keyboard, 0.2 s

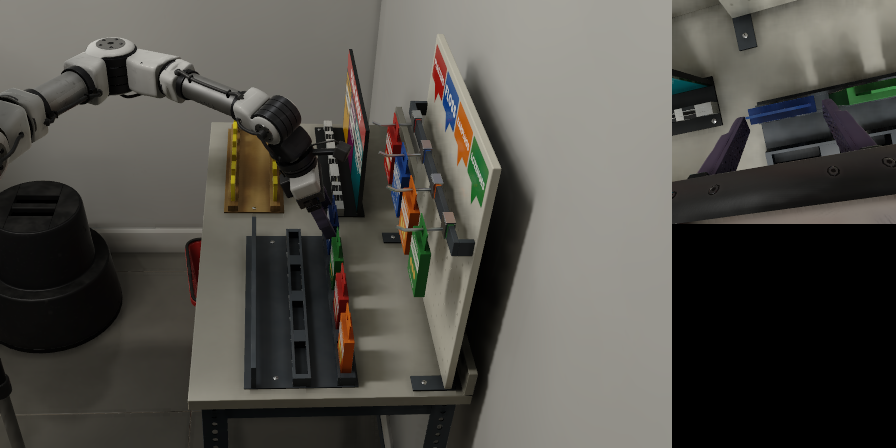R 40 890 1176, 43 90 3, 8 -1 -100, 80. Base. Camera 971, 4 61 79, 100 -6 0

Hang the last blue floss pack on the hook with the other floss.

> d3 f6
